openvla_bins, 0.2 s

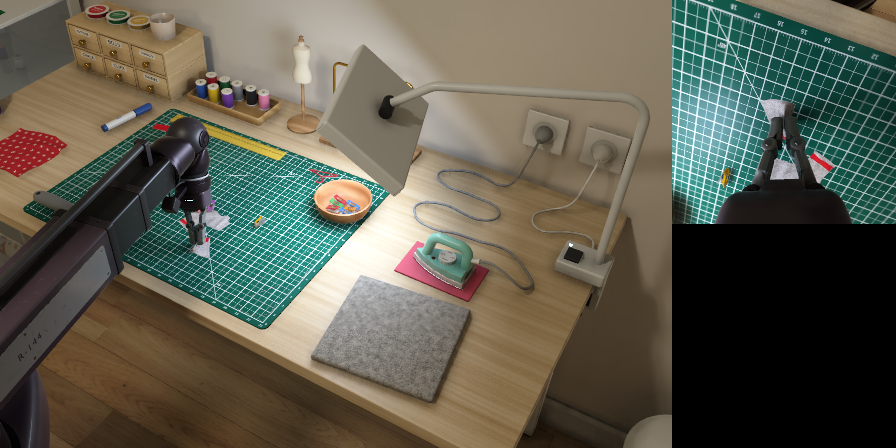R -262 26 1373, 2 93 37, -98 -5 18, 2. Camera 943, 0 -76 -65

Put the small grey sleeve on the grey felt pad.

135 128 122 117 133 104 0
